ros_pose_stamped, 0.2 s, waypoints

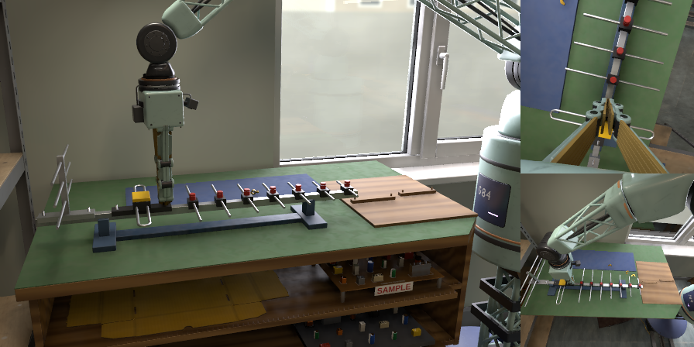R 985 -59 907, 0 0 -100, -11 99 0, 3. Base. Camera 1041 1078 1293, -23 -93 -29, -97 24 0
pose: {position: {x: 0.9849, y: -0.0594, z: 0.9067}, orientation: {x: 0.054, y: -0.999, z: 0.001, w: 0.001}}
gripper: {position: 0.0026}
base: {forward: 0.0000, left: 0.0000, turn_left: 0.000}

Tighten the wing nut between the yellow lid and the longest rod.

pose: {position: {x: 0.9849, y: -0.0597, z: 0.9067}, orientation: {x: 0.056, y: -0.998, z: 0.001, w: 0.001}}
gripper: {position: 0.0247}
base: {forward: 0.0000, left: -0.0001, turn_left: 0.000}
